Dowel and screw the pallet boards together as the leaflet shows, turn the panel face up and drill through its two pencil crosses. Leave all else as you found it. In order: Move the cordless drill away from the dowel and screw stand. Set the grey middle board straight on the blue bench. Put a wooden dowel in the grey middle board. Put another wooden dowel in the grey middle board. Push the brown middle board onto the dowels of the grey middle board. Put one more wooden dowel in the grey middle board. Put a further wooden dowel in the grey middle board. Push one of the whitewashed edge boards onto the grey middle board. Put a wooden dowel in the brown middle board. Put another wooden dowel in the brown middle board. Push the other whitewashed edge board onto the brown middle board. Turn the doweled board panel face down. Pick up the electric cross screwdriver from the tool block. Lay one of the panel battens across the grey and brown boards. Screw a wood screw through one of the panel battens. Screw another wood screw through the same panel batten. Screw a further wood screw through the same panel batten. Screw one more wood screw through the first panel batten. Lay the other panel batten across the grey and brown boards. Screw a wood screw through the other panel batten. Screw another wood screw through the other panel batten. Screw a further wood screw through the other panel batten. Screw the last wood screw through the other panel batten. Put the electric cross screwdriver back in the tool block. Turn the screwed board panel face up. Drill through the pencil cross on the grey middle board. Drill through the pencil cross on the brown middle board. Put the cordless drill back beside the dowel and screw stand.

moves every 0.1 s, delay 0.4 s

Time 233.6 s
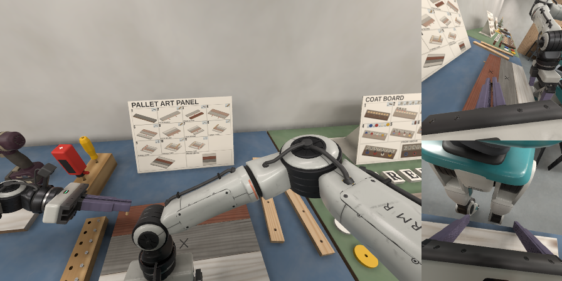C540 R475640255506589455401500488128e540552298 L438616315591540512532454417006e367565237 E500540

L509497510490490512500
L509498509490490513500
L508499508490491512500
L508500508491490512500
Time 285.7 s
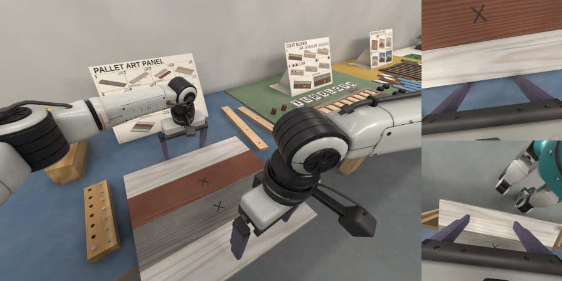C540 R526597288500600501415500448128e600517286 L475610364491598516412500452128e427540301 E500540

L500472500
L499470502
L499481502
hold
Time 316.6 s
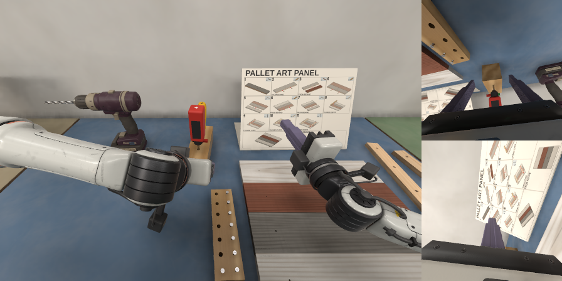C540 R553568355490500600500600500000e625566250 L486590332509571570401500512100e406533295 E500540

L503526525
L503524523
L503521520501500500500
L502517517
L502513513500500500500
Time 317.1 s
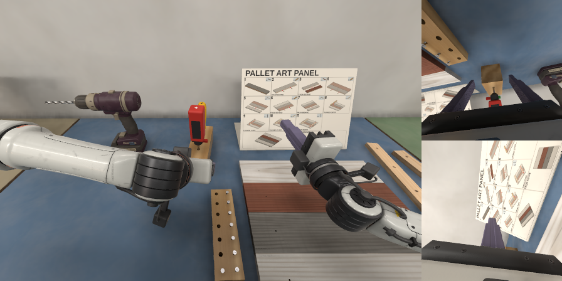C540 R553568355490500600500600500000e625566250 L486595337509571570401500512100e406536295 E500540

L501510509
L501506504
hold
L500499500
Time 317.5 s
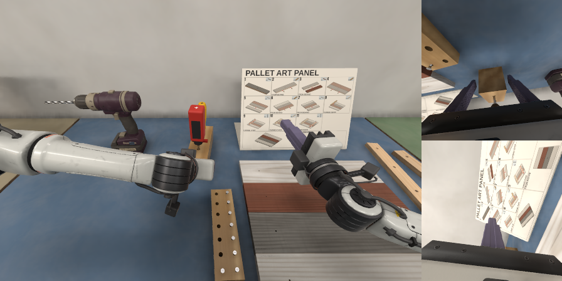C540 R553568355490500600500600500000e625566250 L487604346508570571401500512092e408541296 E500540

L500499500500500500460
L500500500500500500460
L500500500500500500460
L500500500
L500500500500500500460
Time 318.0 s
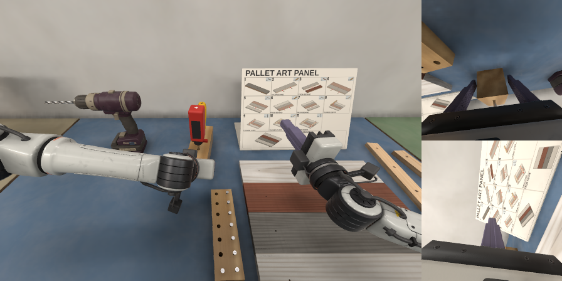C540 R553568355490500600500600500000e625566250 L487607349508570571401500512092e409542296 E500540

L500500500500500500460
L500500500500500500490
L500500500500500500490
L500500500500500500490
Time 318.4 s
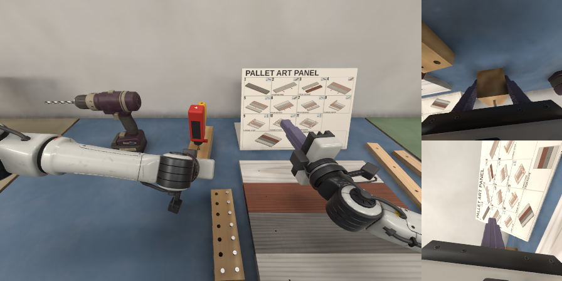C540 R553568355490500600500600500000e625566250 L487607349508570571401500512070e409542296 E500540

hold
hold
hold
hold
L500499496
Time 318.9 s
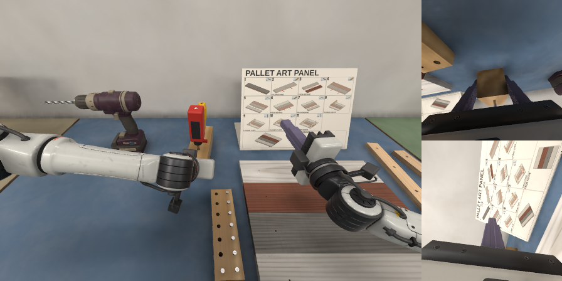C540 R553568355490500600500600500000e625566250 L487607349508570571401500512070e409542296 E500540

L500499491
L500499487
L500498486
L500499485
L500499485
L500499488
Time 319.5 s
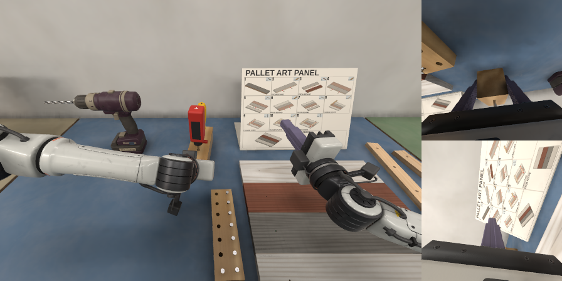C540 R553568355490500600500600500000e625566250 L487607347508570571401500512070e409542296 E500540

L501499491
hold
L500499498500500500524
L500499499
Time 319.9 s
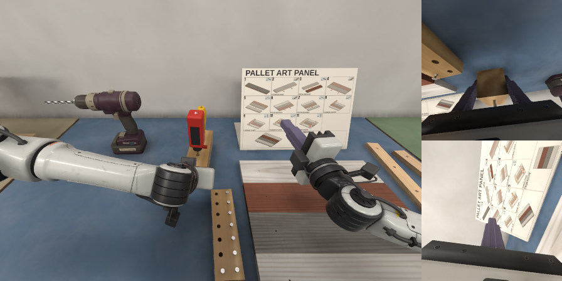C540 R553568355490500599500600500000e625566250 L487607341508570571401500511070e409543296 E500540

hold
hold
hold
hold
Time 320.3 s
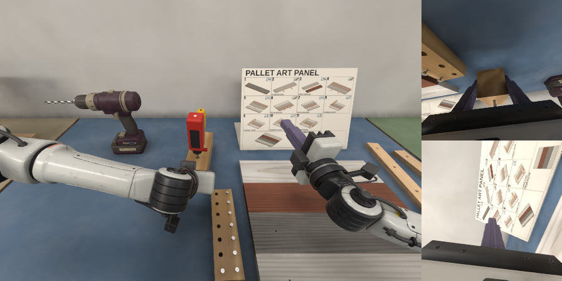C540 R553568355490500600500600500000e625566250 L487607338508570571401500511070e409543296 E500540

L499499499
L499495496
L499489491
L498481484
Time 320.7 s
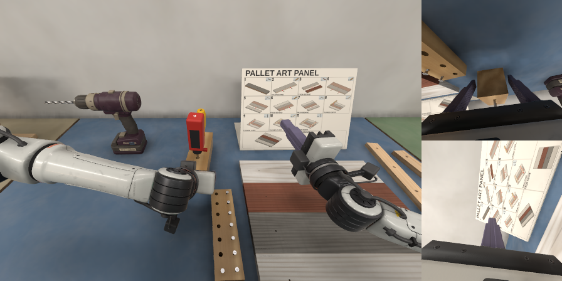C540 R553568355490500600500600500000e625566250 L488606338508570571401500511094e409543296 E500540

L497474478
L497472476
L498474478
L499484486
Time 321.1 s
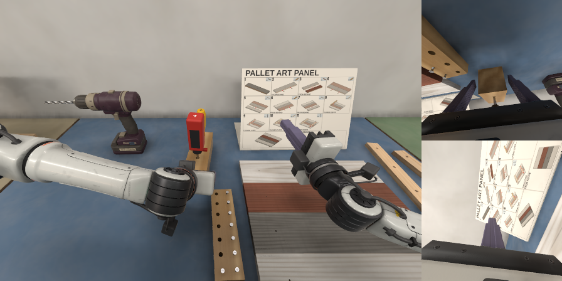C540 R553568355490500600500600500000e625566250 L487603335508570571401500511094e408542296 E500540

L499495495
hold
L500500501
hold
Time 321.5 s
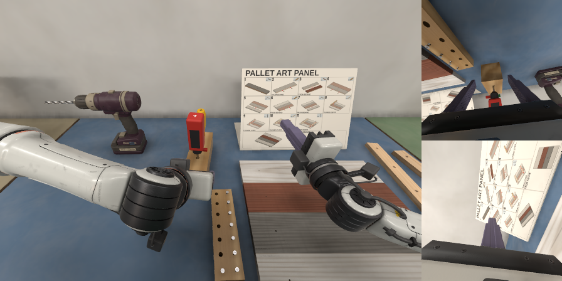C540 R553568355490500599500600500000e625566250 L486591326508570571401500512094e408536296 E500540

hold
hold
L503497498498493497534
L505495497496486493500
L506494496495485492500
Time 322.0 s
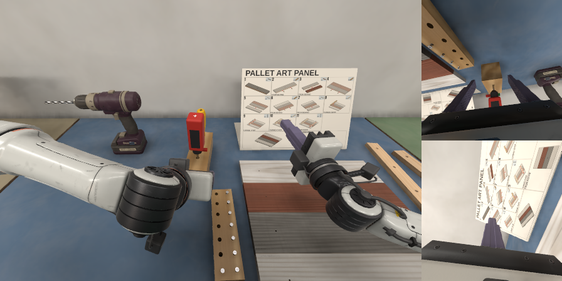C540 R553568355490500600500600500000e625566250 L486591325508570571401500511094e408535296 E500540

L505494495495485493500e518493505
Re500500500 L505494495494484493500e517482505
L506493495493485493500e514479503
L506493494493485493500e512480502
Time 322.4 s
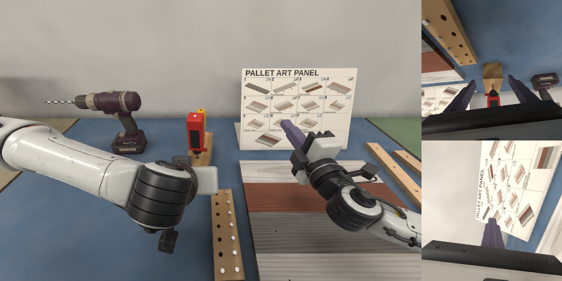C540 R553568355490500600500600500000e625566250 L487589324503573568400507498094e411536297 E500540

L505494493493485493500e512480500
L505492493493485493500e511481499
L504492492493485494500e508482499
L503492492493484494500e508486499
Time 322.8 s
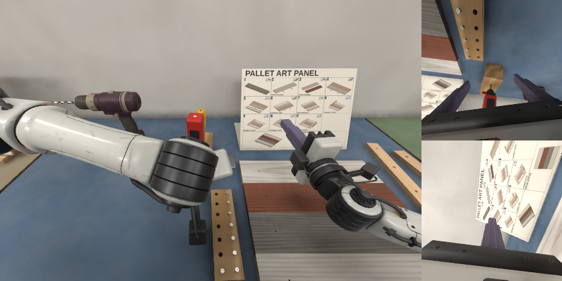C540 R553568355490500600500600500000e625566250 L489587322497578562404515476128e419530299 E500540

L503490492493484494500e507485498
L502489491494484495500e506483497
L501489490494484495500e506486497
L500489491495484496500e504482495
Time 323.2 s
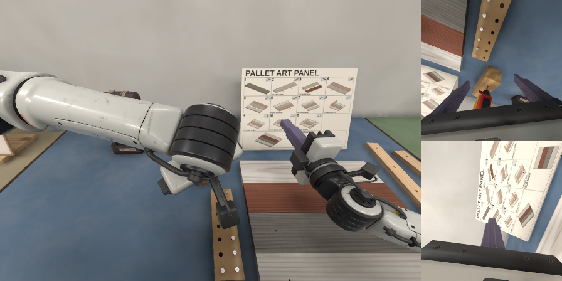C540 R553568355490500600500600500000e625567250 L492583319491586551416521450128e424521299 E500540

L498489492495483496500e504481494
L498488491496483496500
L498488491497483496500e502486495
L497488492497483496500e501482493
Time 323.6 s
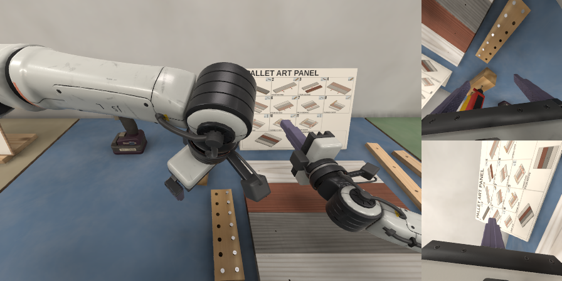C540 R553568355490500600500600500000e625567250 L492578314487591539434521428128e427515298 E500540

L497488494497483496500e500486494
L496488495498483496500
L496489495498482497500
L496489495498482497500
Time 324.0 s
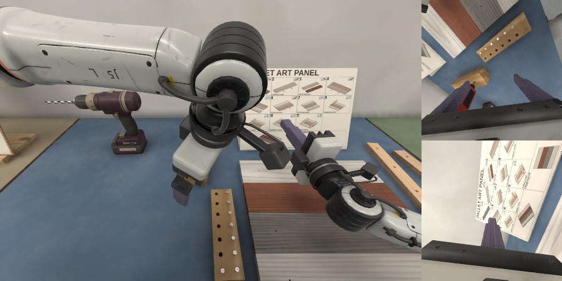C540 R553568355490500600500600500000e625566250 L492574311483594531453520414128e428508296 E500540

L496489497498483496500
L495490498499483496500
L495490499499483496500
L496490500499483496500
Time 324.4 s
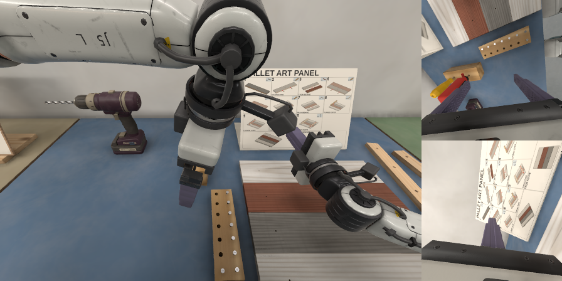C540 R553568355490500600500600500000e625566250 L490568309481596523480519404128e428503294 E500540

L496491500499482496500
L496492501499482496500
L497492502498483496500
L497492503498483496500
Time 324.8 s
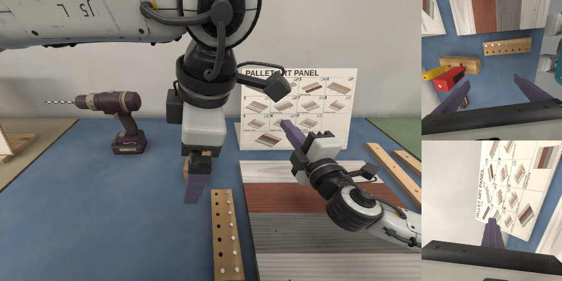C540 R553568355490500599500600500000e625566250 L488563307482597515510517402128e425501292 E500540

L497492503499483496500
L496492503499482496500
L497493504498482496500
L497493505498483496500
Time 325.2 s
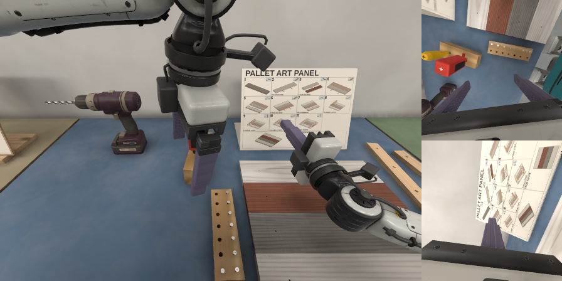C540 R553568355490500599500600500000e625566250 L486559308485599508538513408128e423500291 E500540

L497493505499483497500
L497493506499483497500
L498494506498483496500
L497494507498482496500e494496496
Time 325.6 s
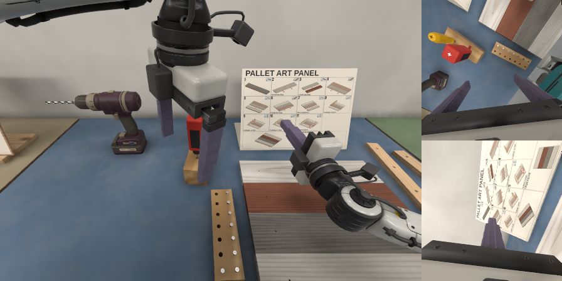C540 R553568355490500599500600500000e625566250 L485556310490599502562508422128e420500290 E500540

L497494507499482497500
L498494507499483497500
L498495507498483497500
L497495508498482497500
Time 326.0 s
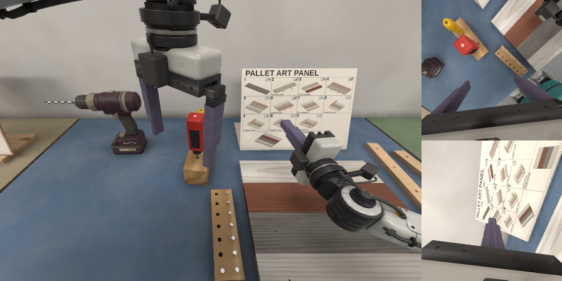C540 R553568355490500600500600500000e625566250 L484553312496600498581502441128e417499289 E500540

L498494508498482497500
L498494508498483497500
L498495509499483497500
L498495509499482498500
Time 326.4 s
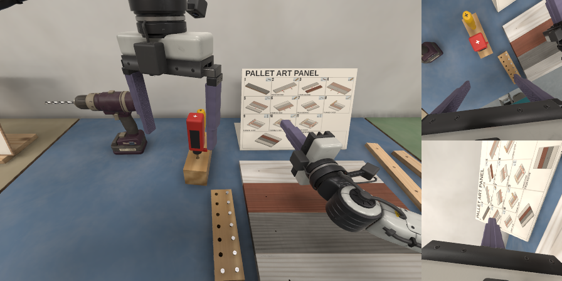C540 R553568355490500600500600500000e625566250 L483551315501600495594497466128e415498288 E500540

L498495509498482498500
L498495509498482498500
L498495510498482498500
L498495510498483498500
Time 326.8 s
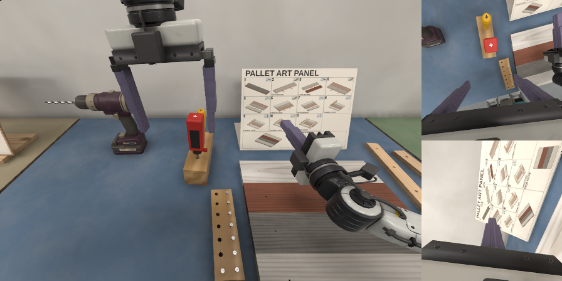C540 R553568355490500600500600500000e625566250 L482548319508599493599492493128e413498287 E500540

L498495510498483498500
L498496510498482499500
L498496510498482499500
L498495511498482499500
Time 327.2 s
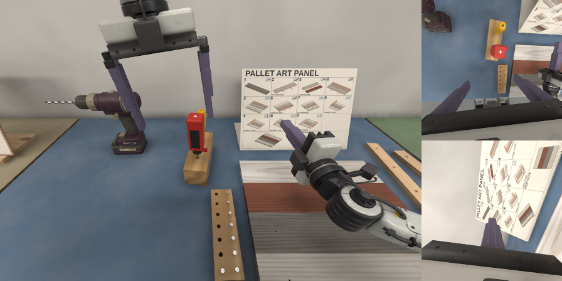C540 R553568355490500600500600500000e625567250 L481546324513599493597489521128e413498286 E500540

L497496511498482499500
L498496511497483499500
L498495511497483499500
L498496510498482499500
